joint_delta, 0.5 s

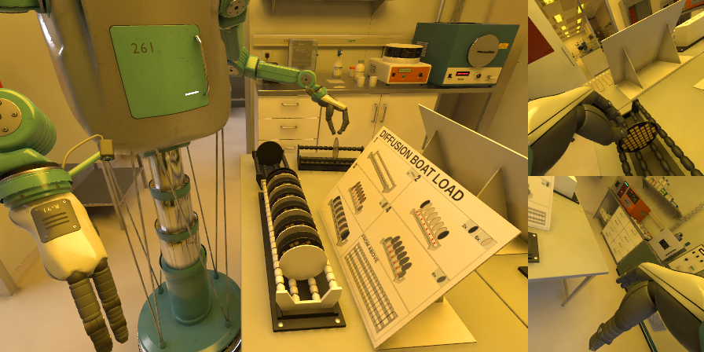R joints 85 56 -113 106 36 -48 79, 487 -274 213, 0 0 -100, 100 0 0, 96, tips 15 -12 123, 21 106 124, 4 106 125. L joints -45 23 48 103 55 -38 13, 189 593 139, 28 -14 -95, -66 -74 -9, 7, tips 15 -36 125, 21 -58 125, 4 -58 125. Torso joints 519. Base. Camera 787 -267 517, -66 56 -50, 64 77 1

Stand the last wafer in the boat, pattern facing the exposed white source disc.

L533488466464474527491501t500500500i500500501 B500500500
